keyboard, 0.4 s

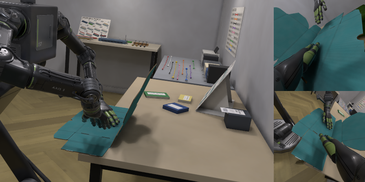R -125 482 1072, -3 100 -8, 19 9 98, 30, tips 56 104 74, 27 143 97, 4 153 102, -17 142 101, -39 121 88. L -106 575 1402, 16 95 -25, -50 30 81, 31, tips 56 -104 74, 27 -144 96, 4 -154 101, -18 -147 93, -40 -120 88. Base. Camera 1293, 3 26 97, 99 -11 0

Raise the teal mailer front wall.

R> a3 f32 w81 i6 e2 l1 L> x15 index 0 1 1 middle 1 1 1 ring 0 1 2
